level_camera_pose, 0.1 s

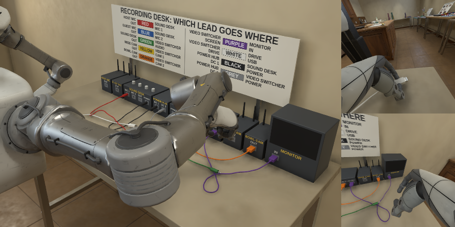R 139 517 877, -6 91 42, 99 0 12, 10, tips 17 32 122, 18 69 124, 7 47 80, -11 43 71. L -645 732 1473, -38 91 18, 43 0 90, 2, tips 18 -38 122, 19 -64 123, 7 -48 68, -11 -47 60. Base. Camera 1609, 0 45 89, 100 0 0
R535629469494591542599500512010t500500500i500500500m500500500r500500500 L339683618462591518543500590002t500500500i500500500m500500500r500500500 B500500500

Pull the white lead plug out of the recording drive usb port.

L339684618462591518543500590000t500480492i504520489m500501500r500501500
